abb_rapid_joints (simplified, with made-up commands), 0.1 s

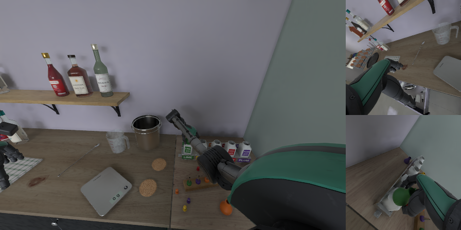R joints 44 22 -6 53 -17 -108 101, 503 -489 138, -1 -1 -100, -48 -88 1, 43, tips -4 19 121, 24 78 126, 6 75 125, -10 43 56, -22 42 51. L joints 45 22 -18 97 23 -97 20, 571 207 322, 0 0 -100, -100 0 0, 96, tips 15 12 123, 21 -106 124, 4 -106 125, -13 -107 122, -28 -104 102. Torso joints 430. Base. Head -36 29. Camera 74 -53 656, 71 -51 -48, -58 -81 0
T_ROB_R: MoveAbsJ [43.6,22.3,-5.8,53.3,-16.8,-107.9,101.4], v10, fine, tool0;
T_ROB_R: g_MoveTo 43.3;
T_ROB_R: Set_thumb [-4.4,18.6,121.2];
T_ROB_R: Set_index [24.2,78.4,125.6];
T_ROB_R: Set_middle [5.7,75.4,124.8];
T_ROB_R: Set_ring [-10.1,43.0,55.8];
T_ROB_R: Set_little [-21.8,41.5,51.2];
T_ROB_L: MoveAbsJ [44.7,22.0,-18.5,96.7,23.4,-96.7,19.8], v10, fine, tool0;
T_ROB_L: g_MoveTo 96.0;
T_ROB_L: Set_thumb [15.0,12.0,123.1];
T_ROB_L: Set_index [21.1,-105.7,124.2];
T_ROB_L: Set_middle [4.0,-106.2,125.3];
T_ROB_L: Set_ring [-12.6,-106.9,121.5];
T_ROB_L: Set_little [-28.1,-104.4,102.2];
Set_torso [429.9];
Set_base [0.0,0.0,0.0];
Set_head [-35.7,28.9];

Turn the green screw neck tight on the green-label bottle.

T_ROB_R: MoveAbsJ [44.1,22.9,-5.6,55.6,-16.5,-110.0,99.5], v100, fine, tool0;
T_ROB_R: g_MoveTo 65.3;
T_ROB_R: Set_thumb [13.7,5.7,124.0];
T_ROB_R: Set_index [24.3,85.7,125.5];
T_ROB_R: Set_middle [6.7,87.6,124.8];
T_ROB_R: Set_ring [-10.0,41.3,61.0];
T_ROB_R: Set_little [-21.3,39.9,56.0];
T_ROB_L: MoveAbsJ [44.7,22.1,-18.5,96.8,23.4,-96.7,19.8], v10, fine, tool0;
